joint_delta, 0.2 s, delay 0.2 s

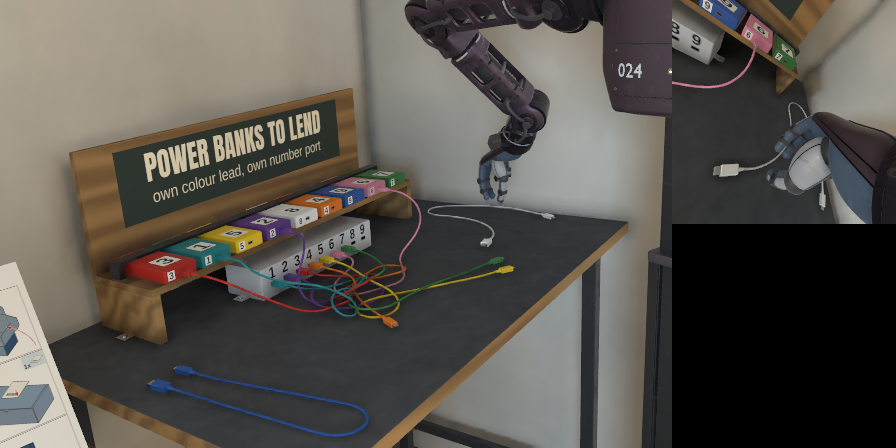R joints -33 92 -98 107 -33 -63 -132, -112 -528 935, 0 0 -100, -10 -99 0, 22, tips 13 22 104, 20 56 105, 5 56 105, -8 34 56, -18 33 50. Torso joints 813. Base. Camera 851 537 1322, -47 -84 -29, -86 51 -9

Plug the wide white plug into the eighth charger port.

R493455496443412432414499t500500500i500499500m500500500r500500500l500500500 B500500500
